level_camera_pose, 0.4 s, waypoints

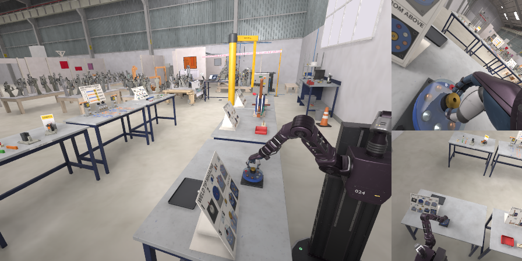R 342 652 1017, 0 100 0, -85 0 53, 34, tips 13 16 104, 20 62 106, 5 63 105, -8 34 55, -18 33 50. Base. Camera 743, -1 35 94, 100 4 0
R586663504500600500415500553034t500500500i500500500m500500500r500500500l500500500 B500500500

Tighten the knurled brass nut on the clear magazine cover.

R586663504500600500415500553008t501520495i499486497m500486497r500500498l500500499
